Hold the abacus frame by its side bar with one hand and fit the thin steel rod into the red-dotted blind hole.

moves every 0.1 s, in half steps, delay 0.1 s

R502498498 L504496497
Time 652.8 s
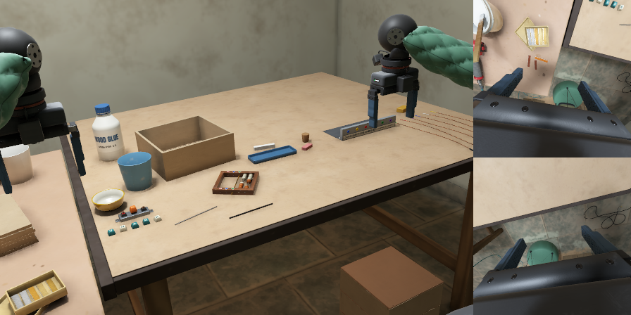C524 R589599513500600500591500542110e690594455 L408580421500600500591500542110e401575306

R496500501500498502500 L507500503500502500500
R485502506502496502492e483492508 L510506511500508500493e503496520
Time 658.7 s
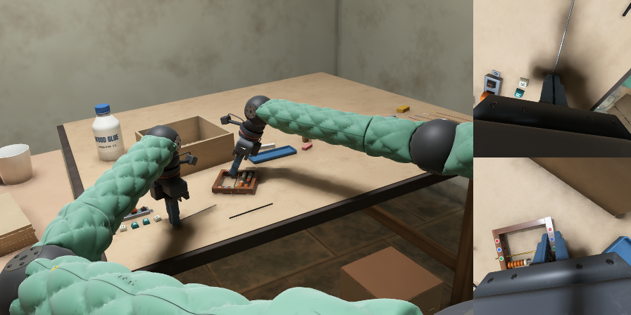C524 R484644551457590509521500598012e598591456 L447646488500600500559500420002e428589361

R519468489500518500500 L505452518500486500500
R522470485500524500500 L506452525500482500500
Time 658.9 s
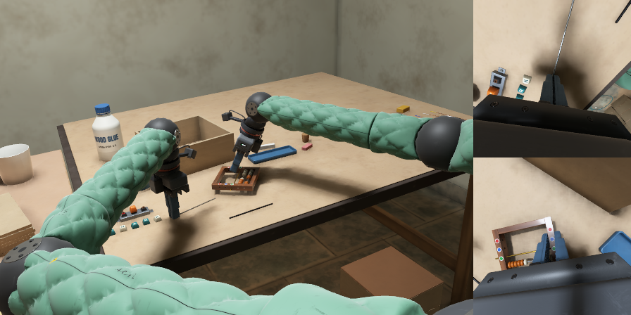C524 R485641551458590511525500597012e602591457 L447641489501600500562500422002e428586363

R528474482500528502500 L508458525500480502500
R530476482498532502500 L507468523500482502500
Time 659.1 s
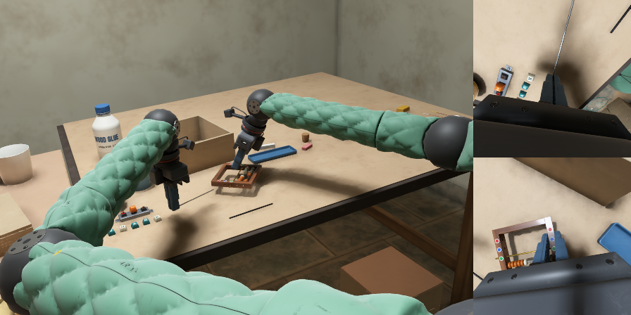C524 R487639549459590515533499594012e607592458 L447636492501600500567500426002e430584365

R530476482498532500500 L511478521500488500500
R528476482500532500500 L512484516500494500500
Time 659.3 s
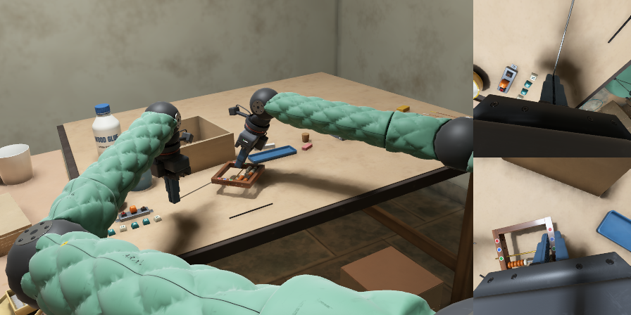C524 R490637548460590519544500590012e613593460 L448633494500600500572500430002e431583367

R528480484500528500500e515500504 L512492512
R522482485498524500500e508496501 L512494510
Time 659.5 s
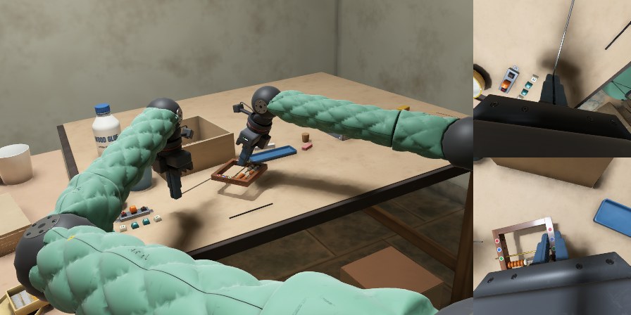C524 R492635546463590524554500584012e618594461 L449632496500600500574500432002e433582369

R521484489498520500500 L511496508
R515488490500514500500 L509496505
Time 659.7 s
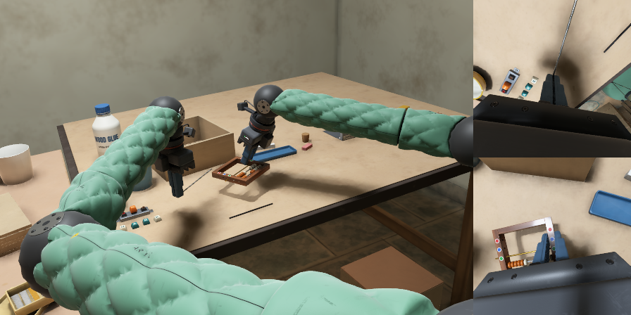C524 R495633545465590527561500579012e621593461 L450632498500600500574500432002e434582371

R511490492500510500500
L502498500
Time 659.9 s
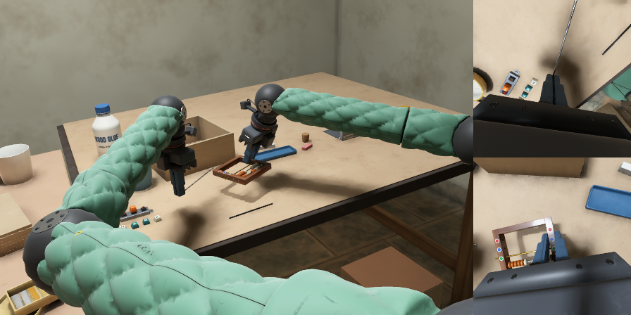C524 R496632544467590529566500575012e623593462 L451632498500600500574500432002e435582372

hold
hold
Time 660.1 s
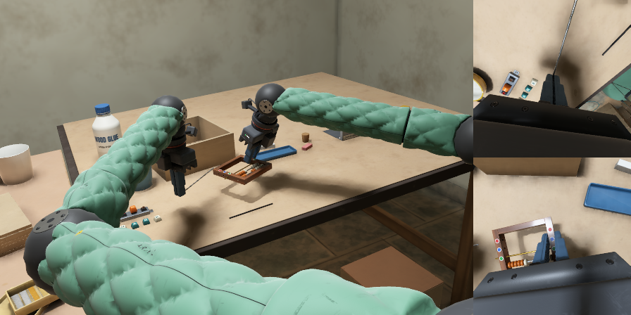C524 R497632543468590530568500574012e624593462 L451632498500600500574500432002e435582372

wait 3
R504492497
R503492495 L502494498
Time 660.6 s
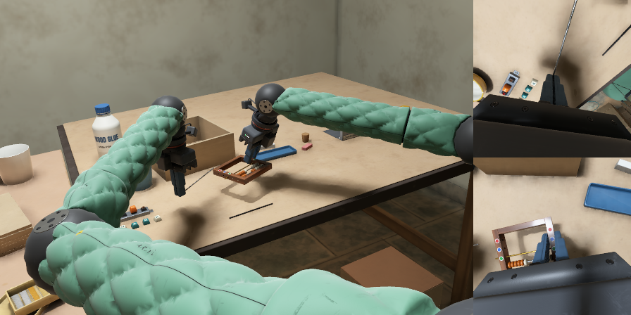C524 R497632543468590529567500574012e624593462 L451632499500600500574500432002e435582372

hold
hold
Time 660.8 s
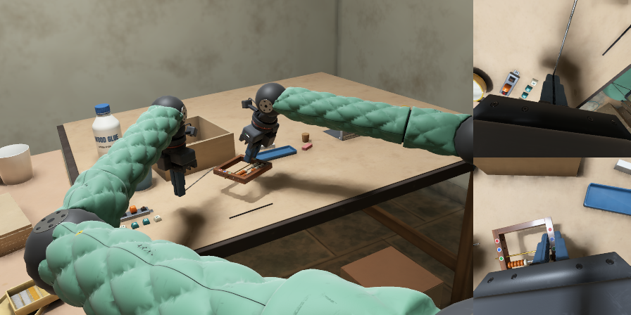C524 R497631543468590529567500574012e624593462 L451632499500600500574500432002e435582372

L502498498
hold
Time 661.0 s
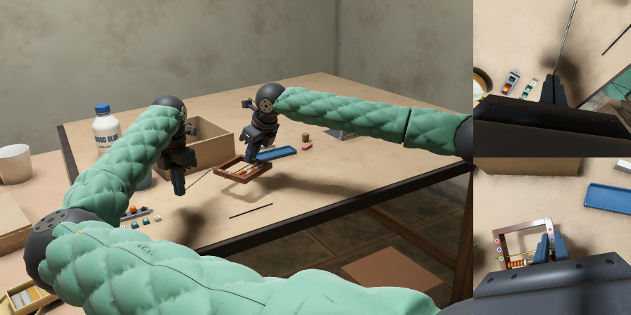C524 R497631543468590529567500574012e624593462 L451632498500600500574500432002e435582372

L502496498496500503500
L501494496493500507500
